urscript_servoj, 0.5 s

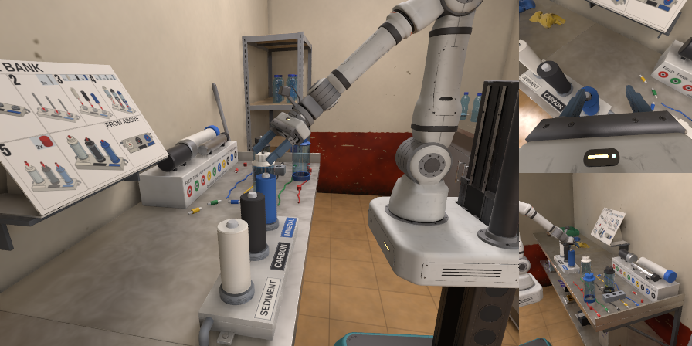R joints 0 -9 141 -89 -18 -116, 493 67 224, 71 31 -63, 49 -86 13, 75. Torso joints 495. Base. Camera 431 832 413, 9 -95 -30, -100 -9 -3
servoj([0.0047, -0.1581, 2.4631, -1.5523, -0.3170, -2.0312])
rq_move(82)
set_torso([0.495])
set_base([0.000, 0.000, 0.0000])

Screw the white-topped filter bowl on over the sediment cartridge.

servoj([-0.0664, -0.1783, 2.4625, -1.3851, -0.0173, -1.9530])
